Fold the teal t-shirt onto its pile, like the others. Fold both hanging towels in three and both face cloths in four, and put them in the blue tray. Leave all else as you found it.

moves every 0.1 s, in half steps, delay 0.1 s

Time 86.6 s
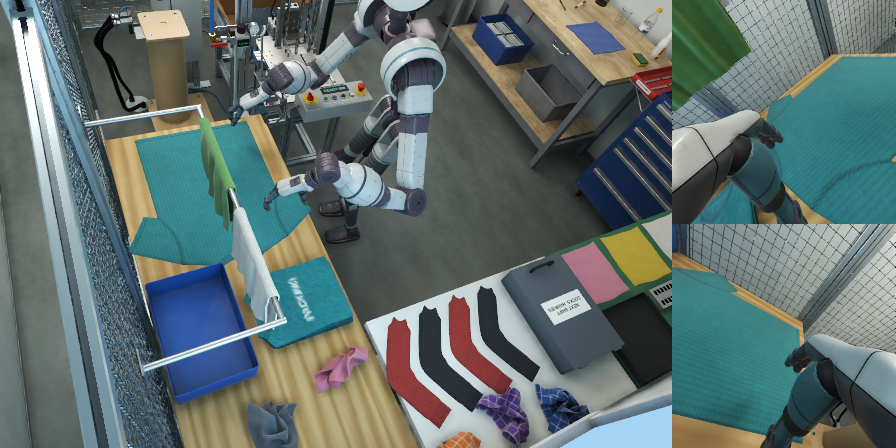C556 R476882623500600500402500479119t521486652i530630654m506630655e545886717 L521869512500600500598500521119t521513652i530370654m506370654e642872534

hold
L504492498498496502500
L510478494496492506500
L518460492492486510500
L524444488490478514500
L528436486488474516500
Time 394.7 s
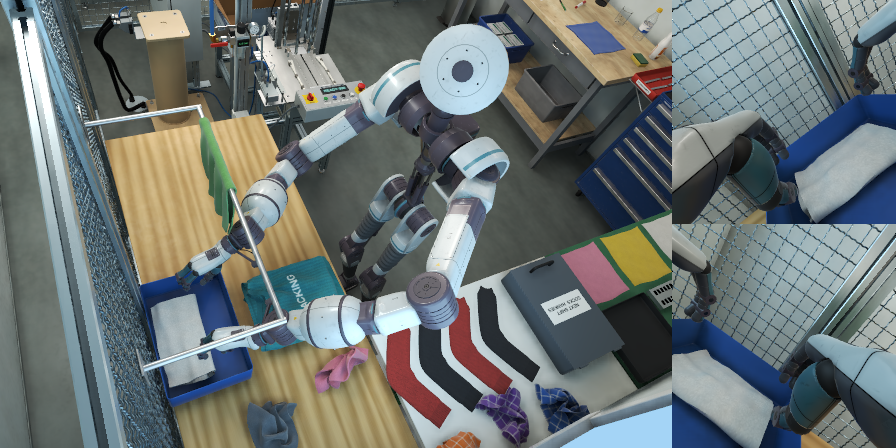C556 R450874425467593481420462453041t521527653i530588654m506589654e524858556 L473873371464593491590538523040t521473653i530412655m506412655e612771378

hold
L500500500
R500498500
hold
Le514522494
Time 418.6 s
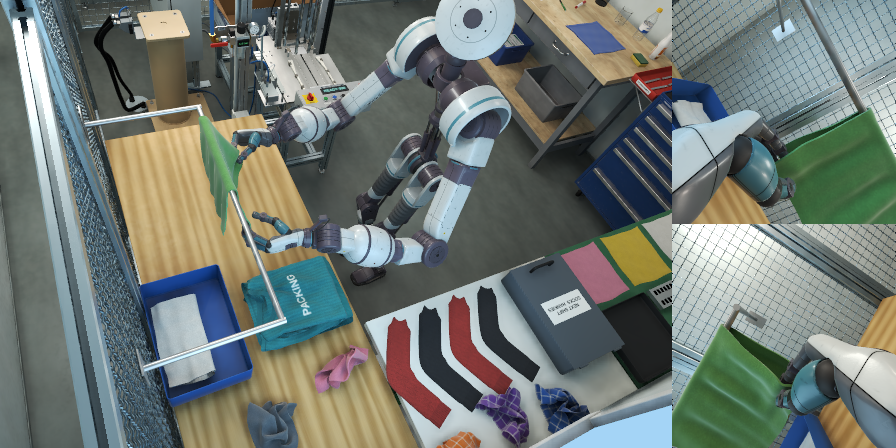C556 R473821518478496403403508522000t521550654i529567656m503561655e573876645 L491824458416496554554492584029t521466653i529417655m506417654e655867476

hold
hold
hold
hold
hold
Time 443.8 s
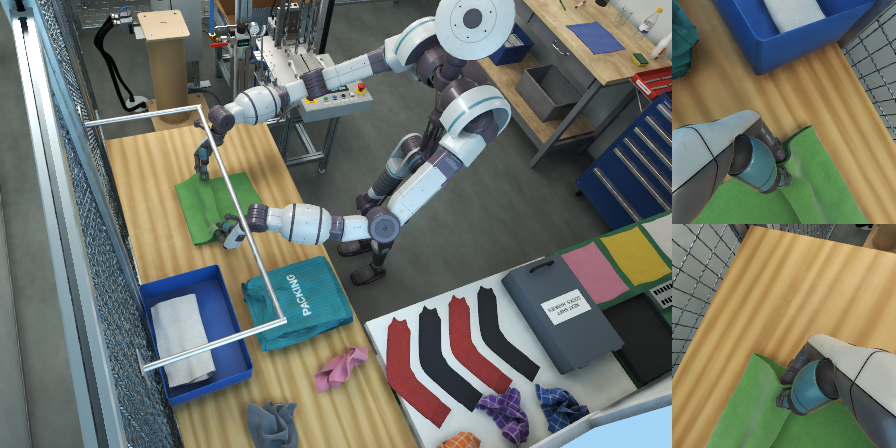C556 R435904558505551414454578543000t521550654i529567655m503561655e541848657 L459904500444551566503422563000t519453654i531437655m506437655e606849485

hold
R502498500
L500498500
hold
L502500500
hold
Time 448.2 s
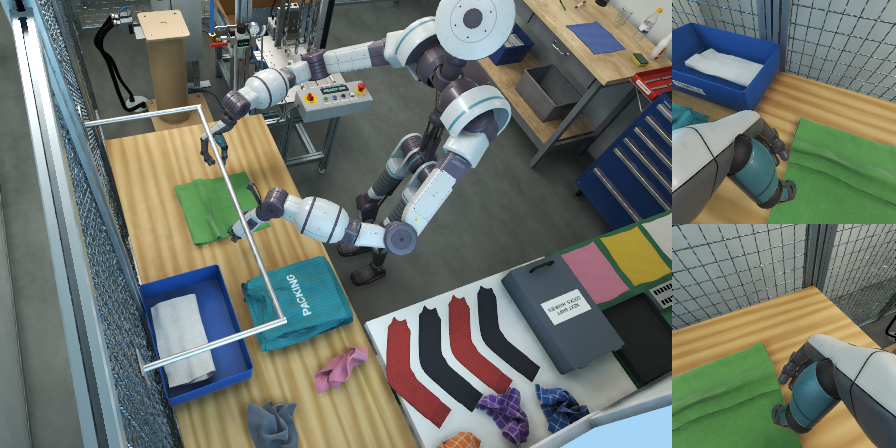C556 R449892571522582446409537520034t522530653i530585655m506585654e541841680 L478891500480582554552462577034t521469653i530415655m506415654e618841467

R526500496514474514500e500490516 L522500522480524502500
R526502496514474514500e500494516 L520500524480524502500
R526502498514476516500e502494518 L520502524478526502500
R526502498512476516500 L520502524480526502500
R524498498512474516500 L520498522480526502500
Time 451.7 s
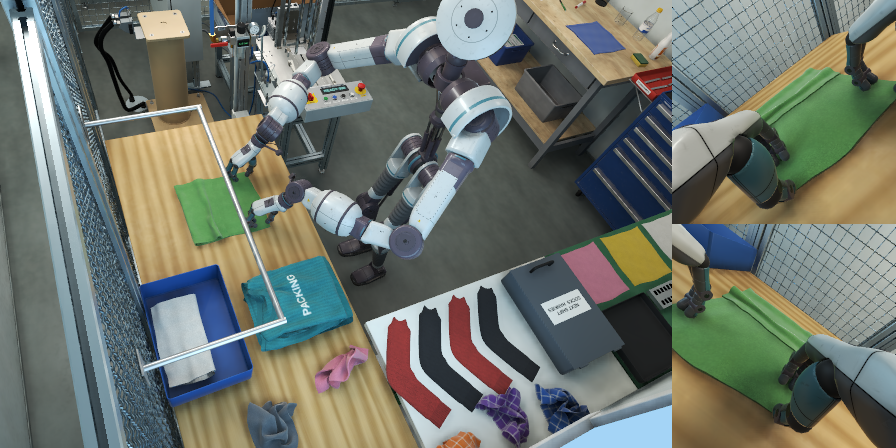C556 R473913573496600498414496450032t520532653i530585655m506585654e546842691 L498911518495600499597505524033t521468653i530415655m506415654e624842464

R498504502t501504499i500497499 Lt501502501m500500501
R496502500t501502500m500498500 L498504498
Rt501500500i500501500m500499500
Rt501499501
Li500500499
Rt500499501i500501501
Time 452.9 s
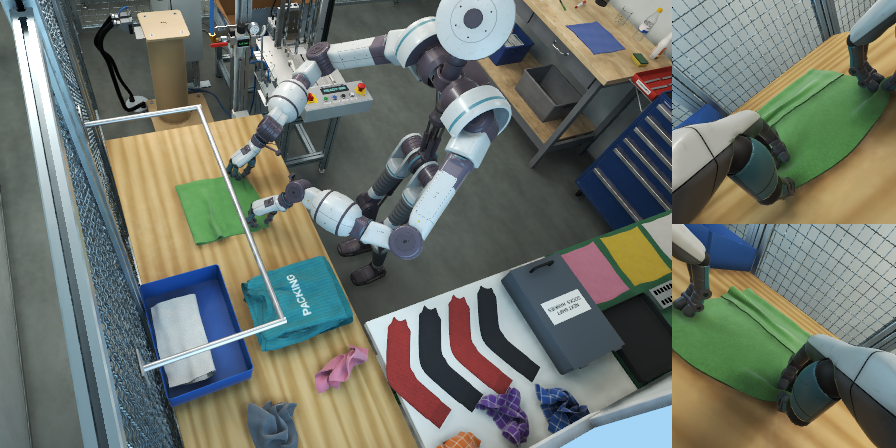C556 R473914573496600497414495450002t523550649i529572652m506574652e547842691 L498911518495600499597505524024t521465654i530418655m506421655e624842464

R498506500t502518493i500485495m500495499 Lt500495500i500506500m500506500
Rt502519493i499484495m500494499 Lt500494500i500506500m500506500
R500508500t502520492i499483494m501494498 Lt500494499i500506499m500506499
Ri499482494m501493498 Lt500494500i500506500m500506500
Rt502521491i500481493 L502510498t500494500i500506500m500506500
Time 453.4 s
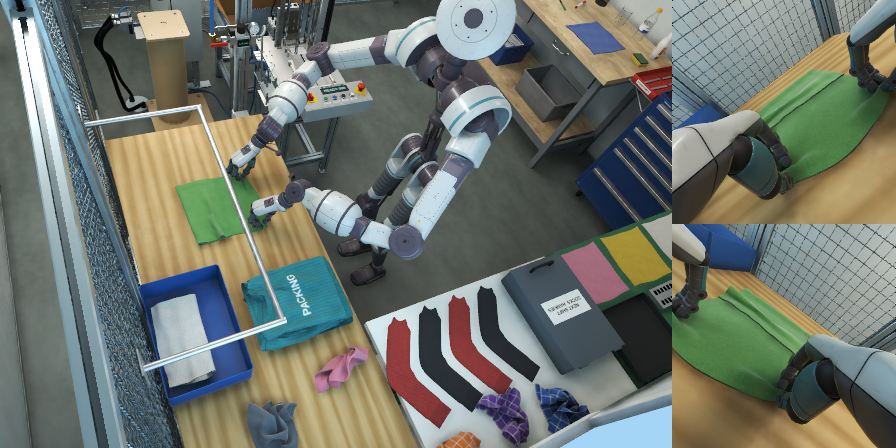C556 R473914573495600497414495450000t523551650i529572653m506570652e547842691 L498911518495600499597505524008t521457654i530428655m506430655e624842464

Rm500493498 Li500505500m500506500
Rt502522491i500481493 Lt500498499i500507499m500502499
Rt502523491 L500510500i500508499
R500508500t502523490m500493497 Lt500495499m500503499
Rt502524490i499480492 L502508500t501484495i499509496m501507497
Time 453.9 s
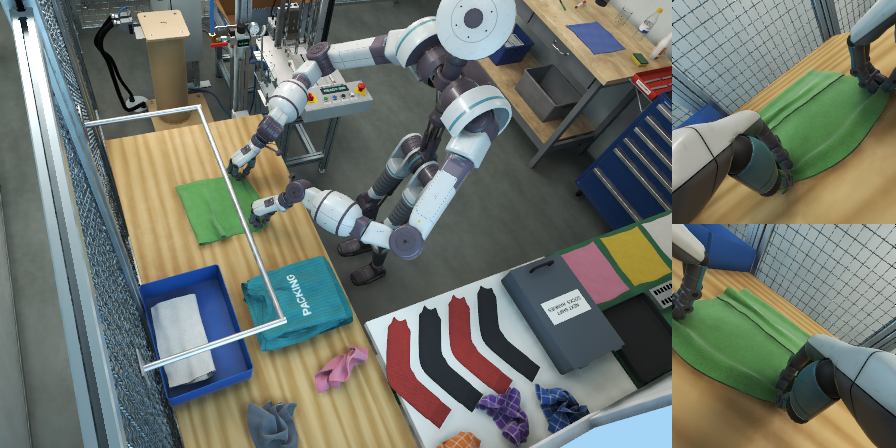C556 R473914573495600497414494450000t523550651i531571654m506569653e547842691 L498911518495600499597505524002t521456654i530434656m506433655e624842464

R498506500 Lt503471490i499515492m501511495
Rm501493497 Lt504462484i499523488m501514493
L500506498i499524489
Rm501493497
hold
Rt501525489
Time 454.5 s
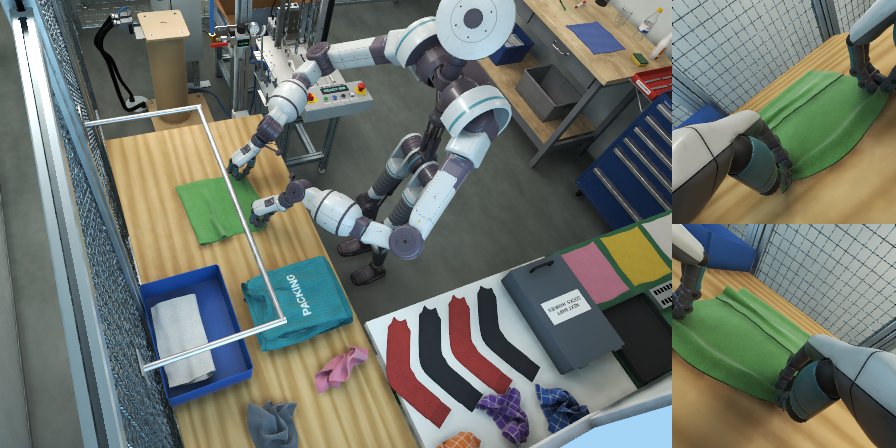C556 R473913573495600497414495450000t524551651i532571654m507568653e547842691 L498911518495600499597505524000t521453654i529432656m505435655e625842464

L500508498
hold
hold
hold
L500510498
R500508498
hold
L500508498
hold
R500508500 L500510498
hold
L500508498
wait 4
R500500498 L500500498
R500488498 L498490498
R498472496i497479492m500492497 L496474496
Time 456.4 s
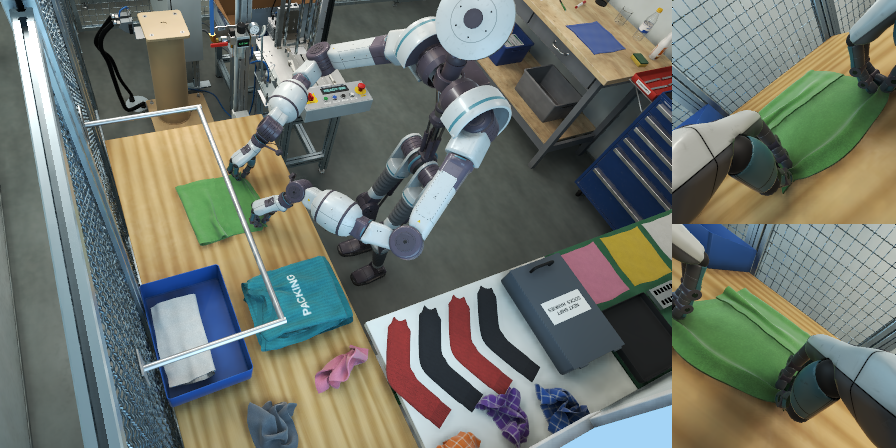C556 R473913573496600497414495450000t524551651i532571654m507568653e547842691 L498911518495600499597505524000t521453654i529432656m505435655e625842464

R494456494 L494460496
R494452494 L494454496
R494458496502500498500t502526489i499478491 L492458498500500498500
R488460494 L486460496
R482460492502500498500m500492497 L478462494e478476496
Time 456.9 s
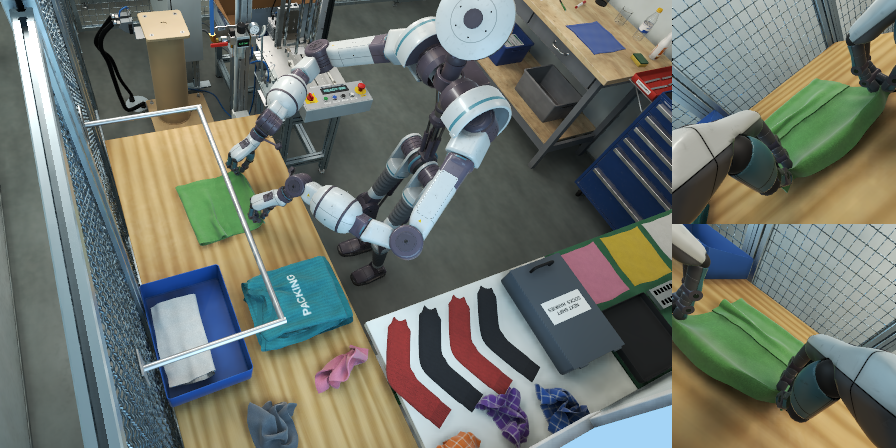C556 R471902571496600498413495450000t522550651i528571655m506567653e544839691 L496900517495600499597505524000t521453654i529432656m505435655e623838462

R478464492t503527488m500492496 L474464490500500496500
R476464492502500498500 L474464490
R482474494i501477491 L480472492
R486480496500500498500e486486494 L486482494
R492492498e492490498 L492492498
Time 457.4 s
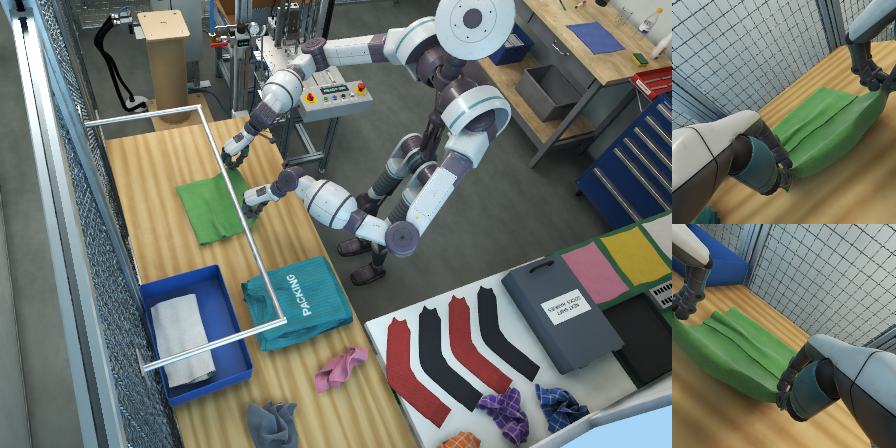C556 R466893569497600499413497450000t522550651i529571655m505567653e540835688 L490891514497600499597503524000t521453654i529432656m505435655e618833461

Rm501492496
hold
R502502502
hold
L500500500
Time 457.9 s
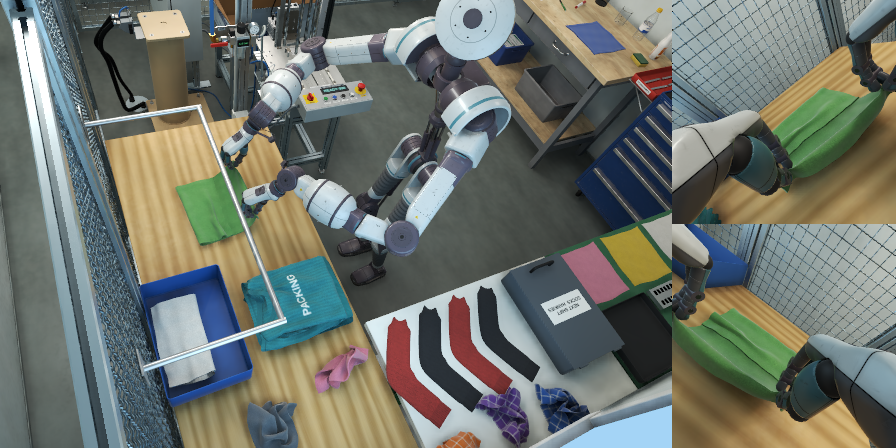C556 R465892569497600499413497450000t523550652i529571655m506567653e539834688 L490890514497600499597503524000t521453654i529432656m505435655e617832461

hold
hold
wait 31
B501501500
B510500500
B525500500
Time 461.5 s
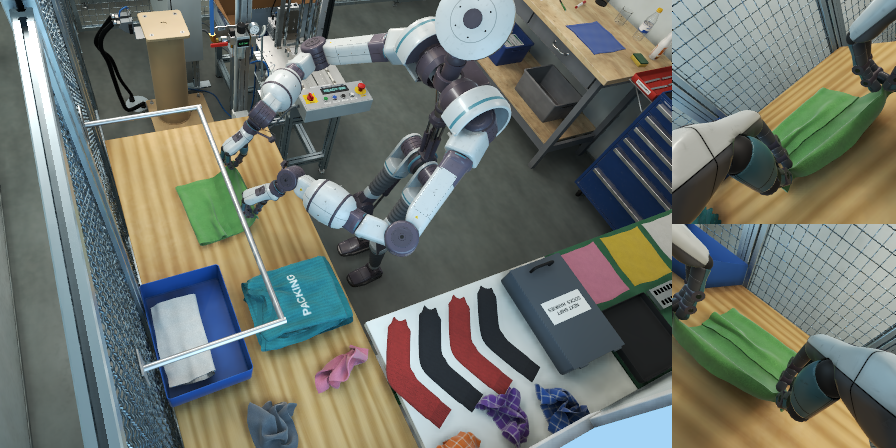C556 R465892569497600499413497450000t522550651i529571655m506566653e539834688 L490890514497600499597503524000t521453654i529432656m505435655e617832461

B539499500
B544499500
B539499500
B524500500
hold
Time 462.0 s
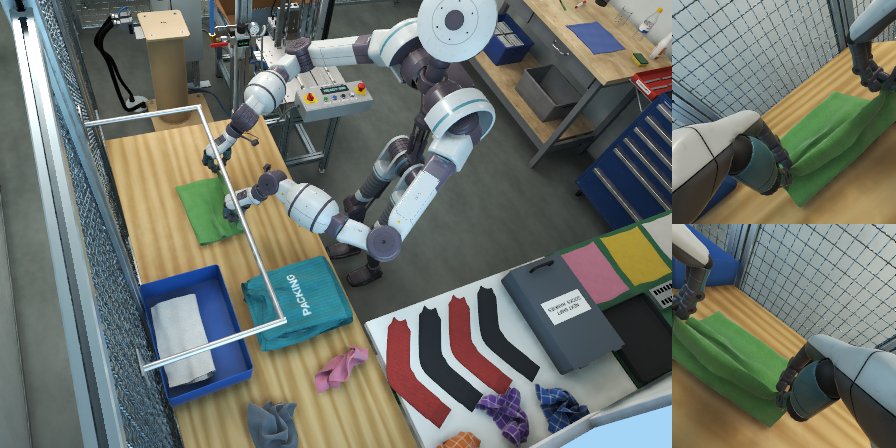C556 R448893562498600499413498450000t522550651i529571655m506566653e523834681 L472892507498600499597502524000t521453654i529432656m505435655e600833455

hold
hold
hold
hold
hold
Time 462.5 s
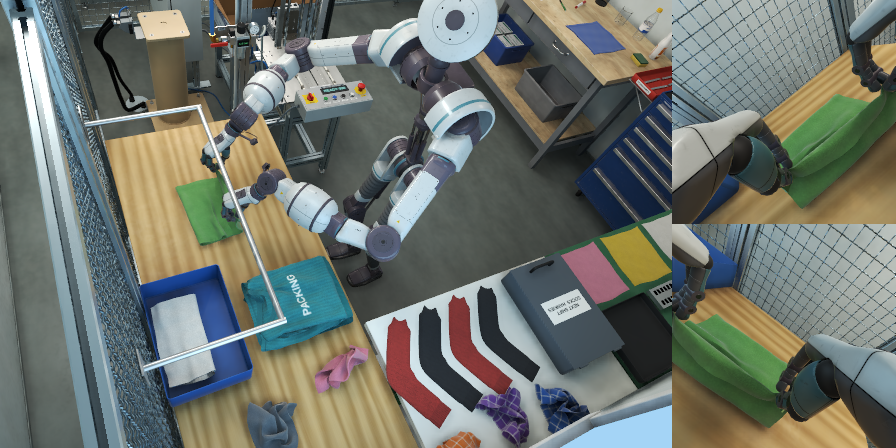C556 R448891562497600498413497450000t523550651i529571655m506566653e521834681 L473889507497600499597504524000t521453654i529432656m505435655e599832454

hold
hold
hold
hold
hold
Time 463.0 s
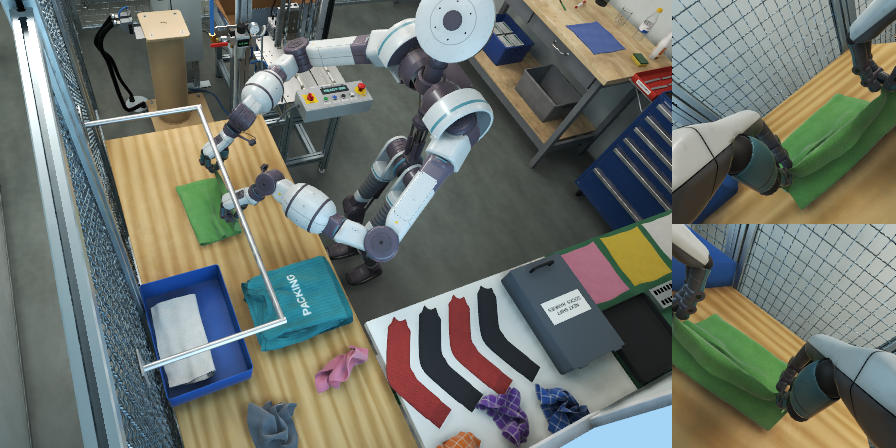C556 R448891562497600499413497450000t523550651i529571655m506566653e521834681 L472890507497600499597503524000t521453654i529432656m505435655e599832454

hold
R500498500 L500498500
hold
hold
R490500496 L490500496
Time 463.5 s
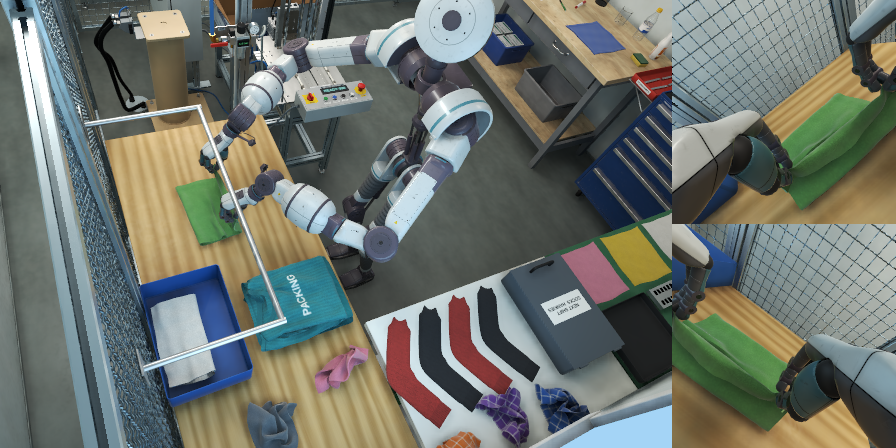C556 R447892562497600499413497450000t523550651i529571655m506566653e521834680 L471890507497600499597503524000t521453654i529432656m505435655e599832454

R478502492500500498500 L478502492500500498500
R464504486502500496500 L466504486502500496500
R454508483 L458508481502500496500
R452510479502500496500 L454510479502500496500
R452510481502500496500 L454512481500500496500
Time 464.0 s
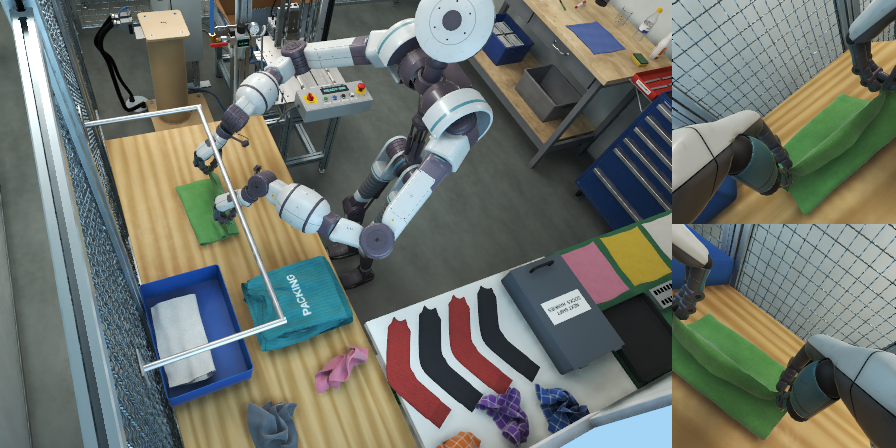C556 R441893559500600499413499450000t523550651i529571655m506566653e518833675 L465891504499600500597501524000t521453654i529432656m505435655e594832456

R454514479502500496500 L456514481500500496500
R456518481504500496500 L458520483502500494500e466490524
R460526484 L462526482e468492524
R462530484502500498500 L464530484500500498500
R470538488 L472538486500500498500
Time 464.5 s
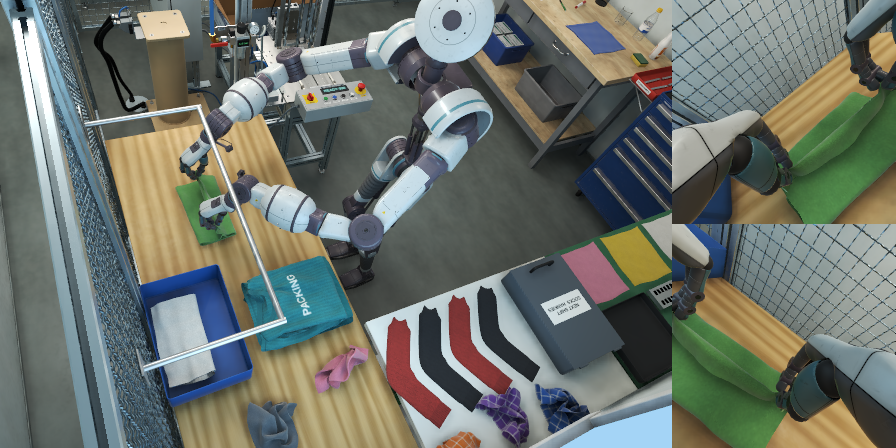C556 R429897554504600502414505450000t523550652i529571655m506566653e514833662 L454895500504600501597495524000t521453654i529432656m505436655e585830463

R474540490502502498500 L476540490500500498500
R482536494 L484536492
R490524496500500500500e496500484 L490526496500500500500
R496514498 L498514498
hold
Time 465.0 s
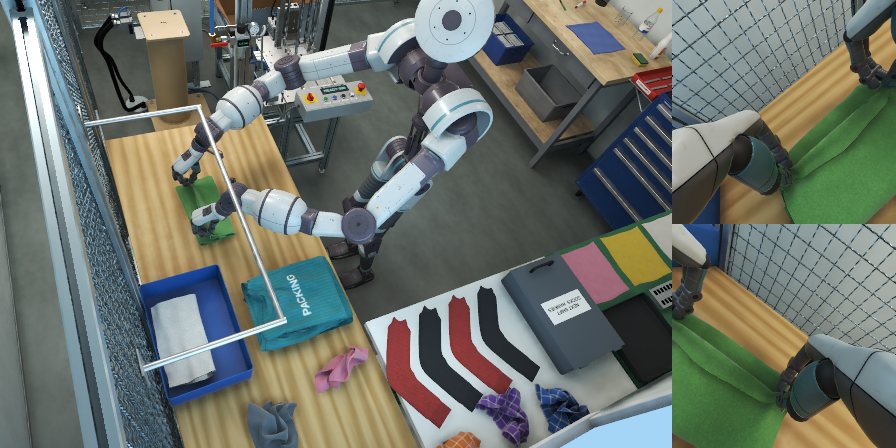C556 R423907552507600504414508450000t523550652i529571655m506566653e513834652 L448905497507600502597493524000t521453654i529432656m505436655e580832469

hold
hold
hold
hold
L498500500
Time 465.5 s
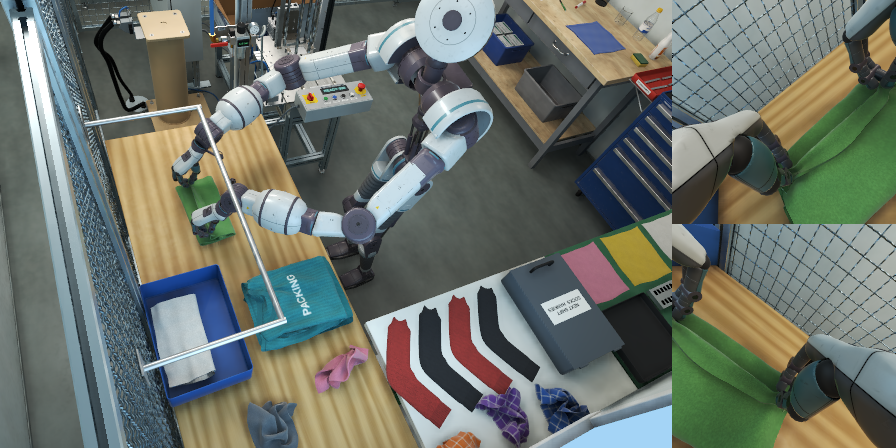C556 R423907552506600503414507450000t523550652i529571655m506566653e513834652 L448905497507600502597493524000t521453654i529432656m505436655e580832469

R500500502
hold
hold
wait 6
R496500500500500502500t502523490i500481492m501495497 L496500498t504470487i499521490m501509495
R492500498498500504500t500505497i500496497m500506500 L492500498498500502500t502490495i500504496m501495498
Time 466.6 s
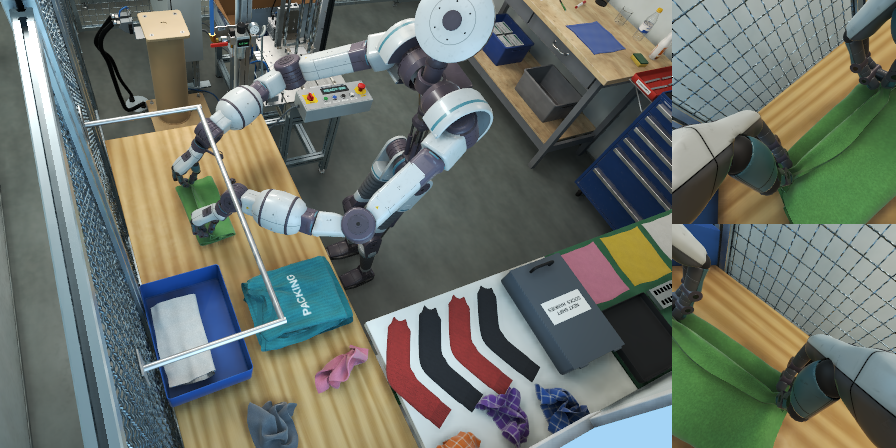C556 R423907552506600503414507450000t523550652i530571655m506566653e513834652 L448905497507600502597493524000t521453654i529432656m505436655e580832470

R490500496498500504500t499484501i500513499m500519501 L488498496498500504500t501512499i502484500m501482500
R486500496498500504500t498477502i499518500m500519502 L486500494498500506500t502521501i503481500m501477501
R484498494498500504500t499474502i500520500m500517501 L484500492498500506500t500525501i502479500m500479501
R484500494498500506500t499487501i500510501m500508501 L484500494500500506500t500514501i501490500m500490500
R484500492496500506500t500496500i500502500m500503500 L484500494500500506500t500504500
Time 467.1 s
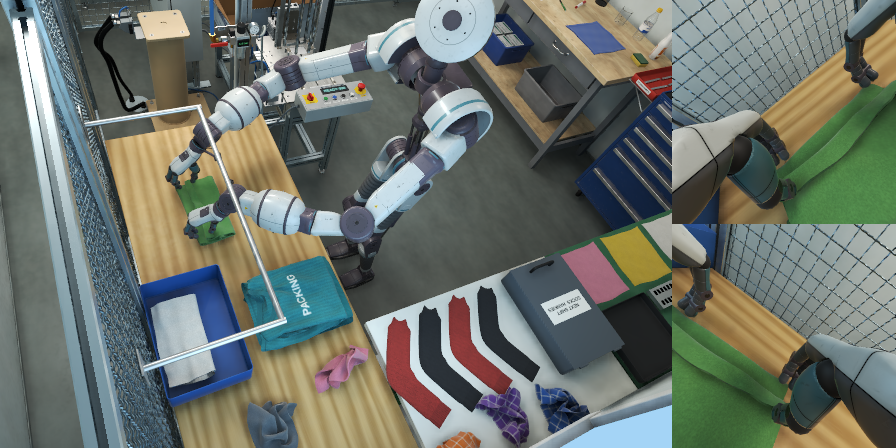C556 R419907551503600502413503450041t521527653i530589654m506588654e513834651 L444905496503600500597497524042t521473653i530411655m506411655e579832471

R486500494496500504500t500501500 L486500494498500506500t500499500i500501500m500501500
R484500494498500504500 L484500494
R484500494498500506500 L484500494498500504500
R484500492498500506500 L484500494498500506500
R484502494498500504500 L486502494498500506500
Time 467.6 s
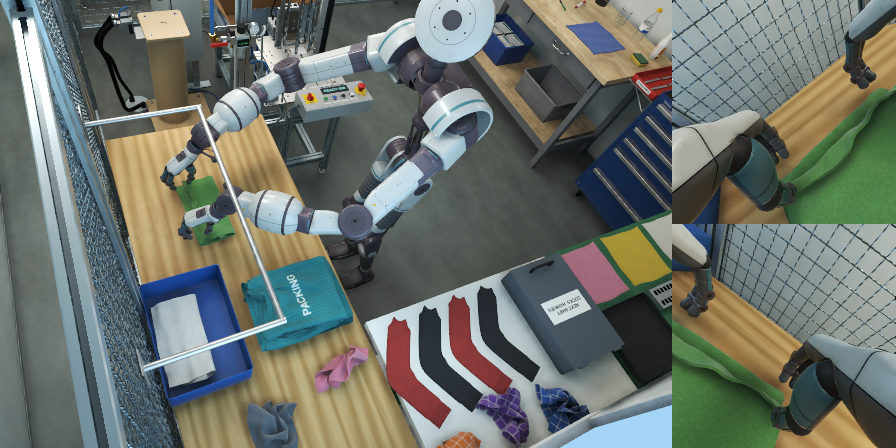C556 R415907549498600499414498450042t521527653i530589654m506589654e513834649 L440905494499600499597502524043t521474653i530411655m506411655e577832473

R484500494496500504500 L484502494500500506500
R484502494496500506500 L484502492498500506500
R484506494498500506500 L486506494498500506500
R484506494498500506500 L486506496498500506500
R484502494 L484506494e492496506
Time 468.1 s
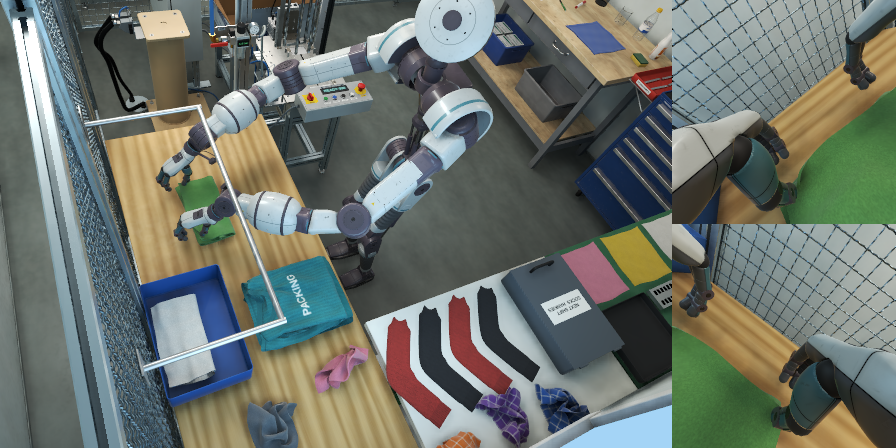C556 R411908547494600497414493450042t521527653i530589654m506589654e513835646 L436906492493600498597507524043t521473653i530411655m506411655e576833475

R484504496498502504500 L484504494500500506500e490494506
R484504494496502506500 L484502494500500506500e494498508
R484502494496500506500 L484502492498500506500e494502510
R486504494498500504500 L484504494498500504500
R484502492498500504500 L484506494498500504500
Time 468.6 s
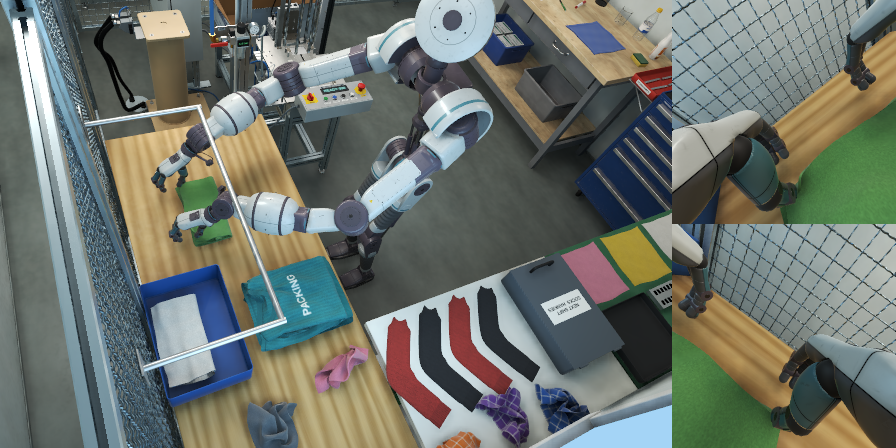C556 R406909545490599494414488451042t521527653i530589654m506589654e513835643 L431907490489599497596511524043t521474653i530411655m506411655e574832477

R482500492498500504500 L484500494498500506500
R484502494498500504500 L484502492
R488504496498500504500 L488504494500500504500
R490502496 L490502496t500499500
hold
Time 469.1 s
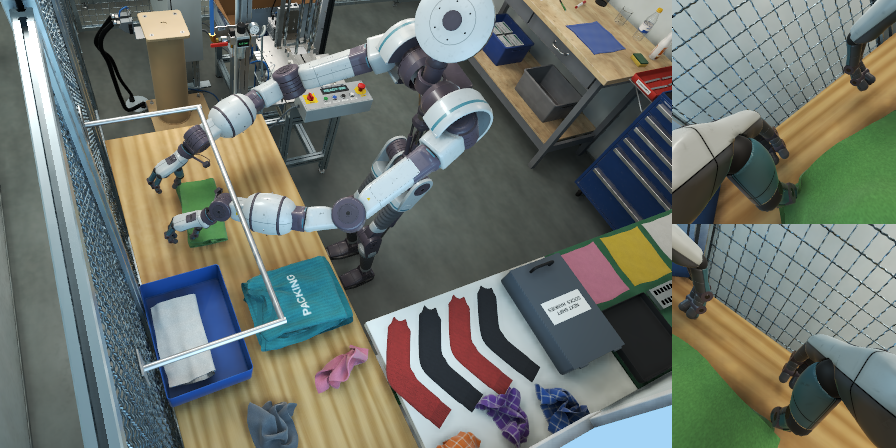C556 R402909544487599492414485451042t521527653i530589654m506589654e513835639 L427907489486599497596515524043t521474653i530411655m506411655e572832480

hold
hold
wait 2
R502484502 L500486500
R508468502 L504470500
R524454508502500498500 L514456504500500500500
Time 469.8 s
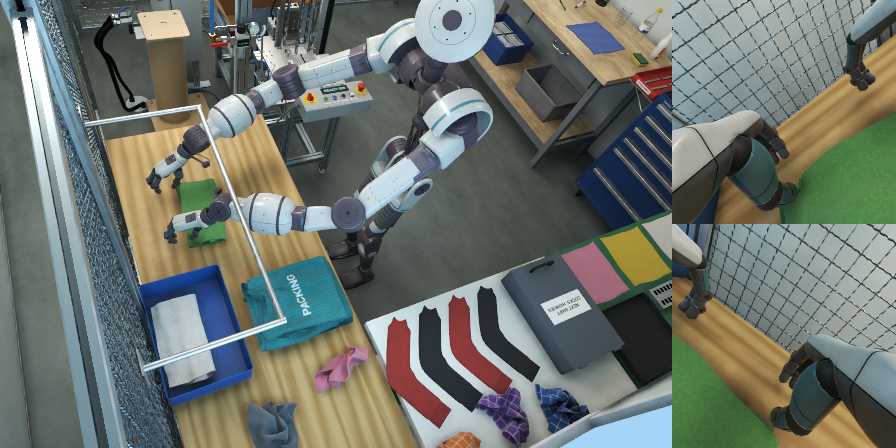C556 R402908544487599492414485451042t521527653i530589654m506589654e513835639 L427907489486599496596515524042t521473653i530411655m506411655e572832479

R544456515502502496500e499492558 L530456510500502498500
R562468523502502496500 L546470519500502496500
R570482525502502496500 L556482523502504496500e541502454
R574494527502502496500 L562494527502504496500e543504457
R574496527502502496500 L562494523502504496500
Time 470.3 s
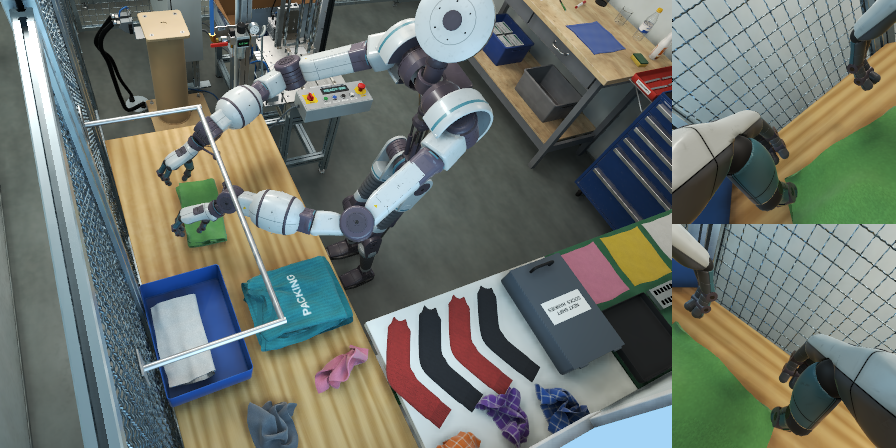C556 R414899548488599494413487452042t521527653i530589654m506589654e514835654 L436898492487599496596514522042t521473653i530411655m506411655e579831470

R574500527502504494500 L560498523502504494500
R574506525502504494500 L558504523502504494500
R572518523502504494500 L556518523502504494500
R566528523502504494500e520512536 L552528519502504494500
R552532517502504494500 L538530514502504494500
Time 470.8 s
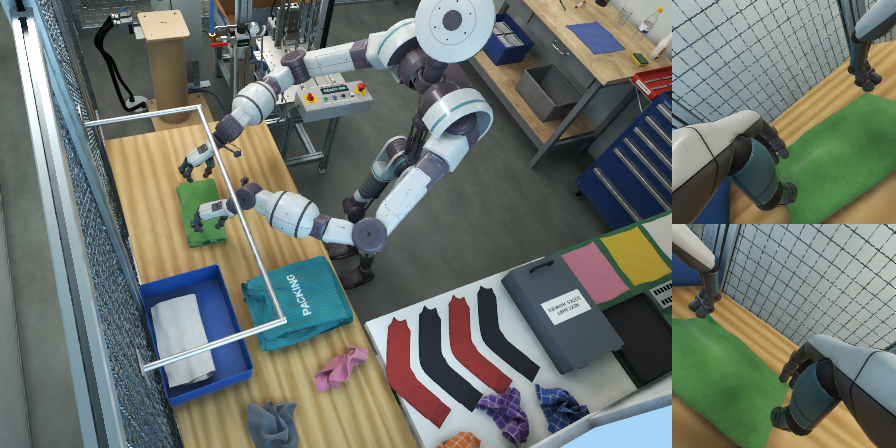C556 R434899555491599495411490455042t521527653i530589654m506589654e520839669 L452898498490599497598510519042t521473653i530411655m506411655e590834461

R534526512502502496500 L526524508
R516516504 L512514504
hold
R500500500
hold
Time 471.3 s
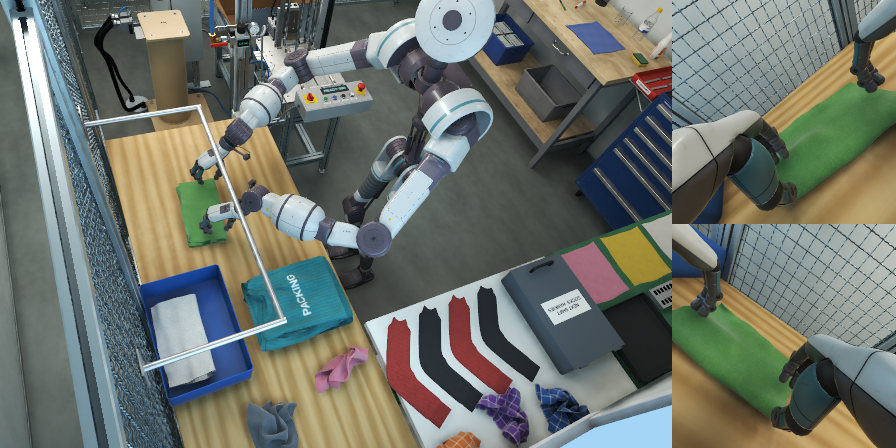C556 R442905557493600497410492456042t521527653i530589654m506589654e523841673 L458903500492600498598508518042t521473653i530411655m506411655e594836460

hold
hold
R500506498 L500504500
R500514498 L502514500
R502522498 L504522500
R502522498 L504524500
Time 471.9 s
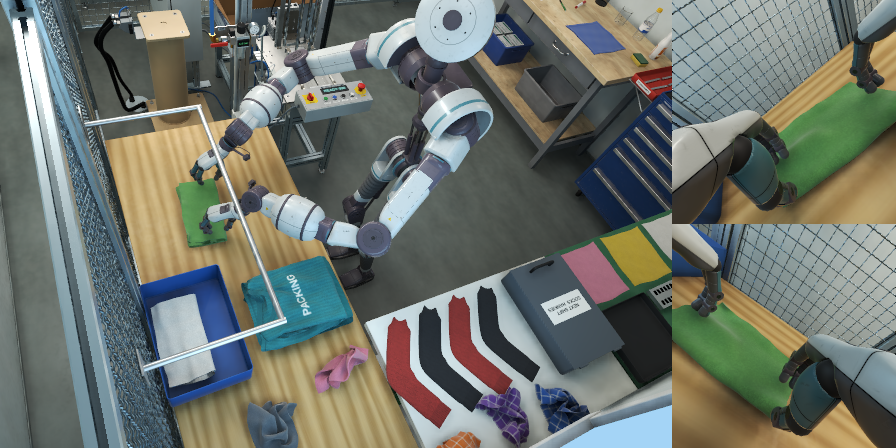C556 R442906557493600497410493456042t521527653i530589654m506589654e523842672 L458904500493600498598508518042t521473653i530411655m506411655e594837461

R500522498 L502520500
R500522500 L504522500
R502524500 L504524500
R500522500 L504524500
R500518498 L504520500
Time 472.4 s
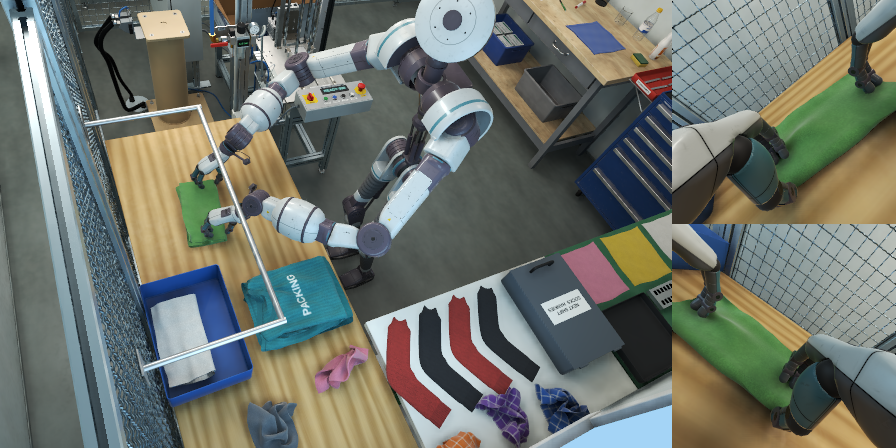C556 R442912557493600497410493456042t521527653i530589654m506589654e525844671 L459910500492600498598508518042t521473653i530411655m506410655e595839462

R502512500 L504514500
R502508500 L504512498m500501500
L502510498
Rm500500501 Lm500502500
Ri500500501
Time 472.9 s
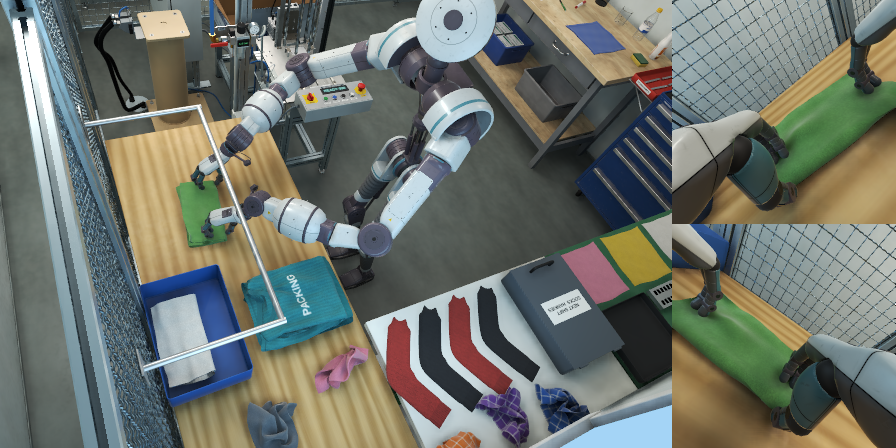C556 R442913557492600496411492456042t521527653i530589654m506590654e525845671 L459911500491600498598509518043t521473653i530410655m506409654e596840462

L500508498i500502500m500503500
L500506498
Li499503500
Lm500503500
hold
Ri501500500
Li500502499
Rt500503500i500495499m500497500 Lt500496500i500505500m500504500
R500506500t500504500i500493499m500495500 Lt500495500i501506500m500505500
Rt500504500i500494500 Lt500495500
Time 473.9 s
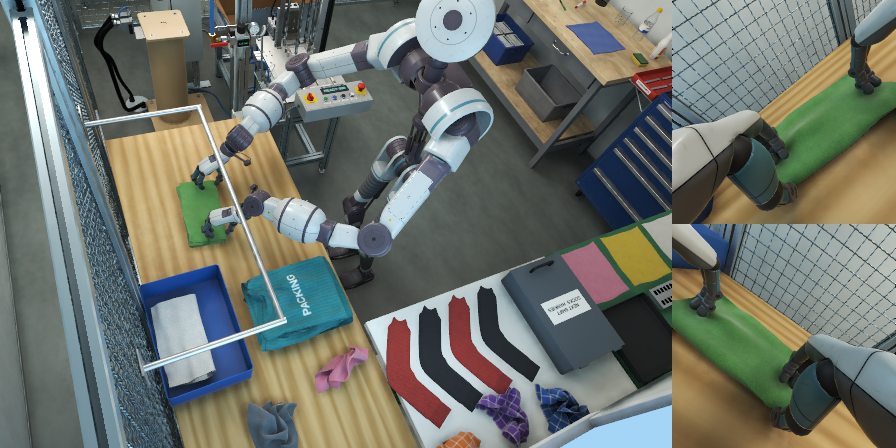C556 R442913557492600496411491456041t521527653i530588655m506589654e525845671 L459910500491600498598509518040t522472653i529412655m506412654e596840462

R500508500t500504500i500495500m500495500 Lt500495500i500507500m500505500
Rt500504500i500495500m500495500 Lt500496500i500507500m500505500
Ri500494500m500495500 L502510500t500496500i500507500m500505500
Rt500504500i500494500m500495500 Lt500496500i500508499m500505500
Rt499504500i500493499m500495500 Lt499495500i500508499m500505500
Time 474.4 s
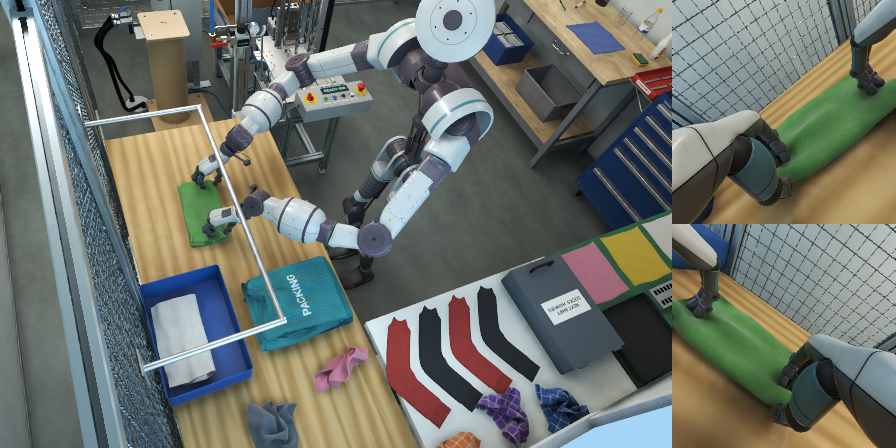C556 R442912556492600496411492456030t522532653i530582655m506583654e525845671 L459910500491600498598509518027t522465653i530419655m506418654e596840462

Rt499504500i500492499m500495500 Lt499495500i500508499m500505500
Rt499505500i500493499m500495500 Lt499495499i500502499m500505500
Rt500505500i500494500m500495500 Lt500494499m500505500
R500512502t500506500i500499500m500495500 Lt500494499m500505500
Rt500507499m500499500 L502510498t500495500m500499500
